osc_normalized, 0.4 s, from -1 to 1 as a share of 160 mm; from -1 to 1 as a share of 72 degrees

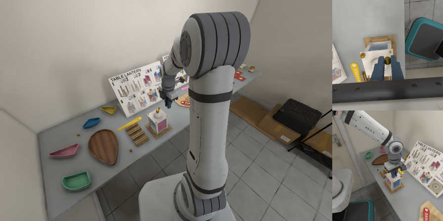R 514 -9 210, 0 0 -100, -92 -39 0, 13. Base. Head -14 47. Camera 0 131 736, 66 -17 -73, -24 -97 0

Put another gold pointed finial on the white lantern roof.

[-0.064, 0.046, -0.159, 0.003, -0.003, 0.336, 0.84, 0.000, 0.000, 0.000, 0.000, 0.000]
